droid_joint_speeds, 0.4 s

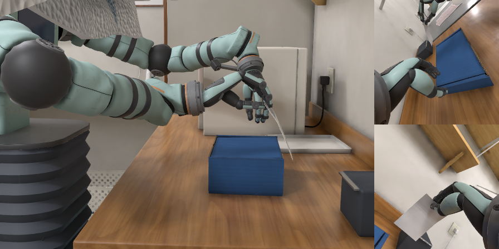R joints 57 51 -73 110 -12 -85 129, 584 -141 184, 87 3 -50, 50 1 87, 0, tips 13 39 102, 18 44 105, 3 44 105. L joints 58 38 -38 78 102 -80 -7, 572 111 122, 2 -4 -100, -42 91 -4, 36, tips 13 -15 105, 18 -64 105, 4 -64 105. Torso joints 299. Base. Camera 546 -1027 298, -12 98 -17, 99 12 0

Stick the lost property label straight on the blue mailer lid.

[0.02, -0.56, 0.08, -0.06, 0.18, -0.44, -0.24, 1.00, 0.000, 0.000, 0.000, 0.000, 0.000, 0.000, 0.000, 0.000, 0.000, 0.00, 0.00, 0.00, 0.00, 0.00, 0.00, 0.00, 0.56, 0.000, 0.000, 0.000, 0.000, 0.000, 0.000, 0.000, 0.000, 0.000, -0.001, 0.000, 0.000, 0.000]
